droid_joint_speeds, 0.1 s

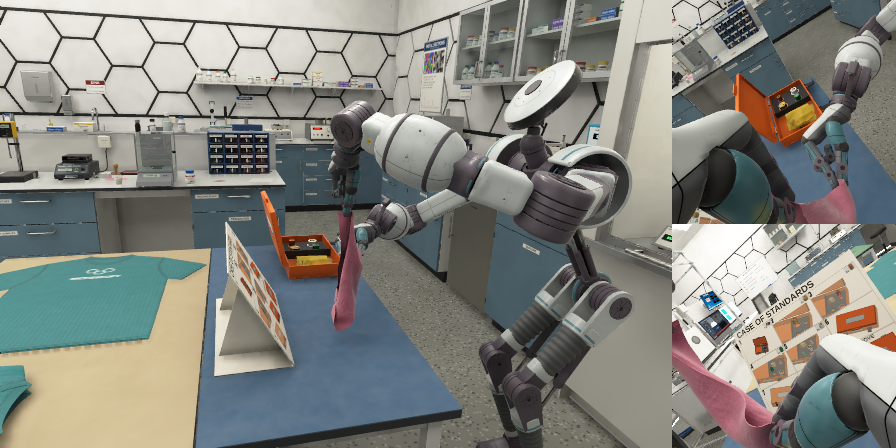R joints 74 33 -58 114 32 -37 103, 718 136 993, 3 93 -36, 100 -3 0, 0, tips 22 48 154, 26 64 155, 9 56 79. L joints 123 51 -76 86 115 -81 -38, 760 227 1168, -4 2 -100, -23 97 3, 0, tips 19 -48 154, 25 -63 155, 9 -56 79. Torso joints 423. Base. Camera 903 1322 1445, -10 -95 -28, -99 10 3

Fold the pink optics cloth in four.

[0.59, 0.26, -0.31, 0.17, 0.78, -0.40, -0.55, 1.00, 0.000, 0.000, 0.000, 0.000, 0.000, 0.000, 0.000, 0.000, 0.000, 0.05, 0.24, -0.05, 0.46, -0.21, 0.15, 0.88, 1.00, 0.000, 0.000, 0.000, 0.000, 0.000, 0.000, 0.000, 0.000, 0.000, 0.000, 0.000, 0.000, 0.00]
